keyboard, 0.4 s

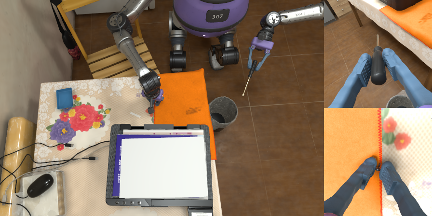R -54 1118 412, 6 100 -2, -95 6 30, 7. L 384 1016 536, -33 37 -87, -93 0 36, 15. Camera 1142, -2 95 32, 100 2 0

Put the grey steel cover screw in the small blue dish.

R> r1 L> x15
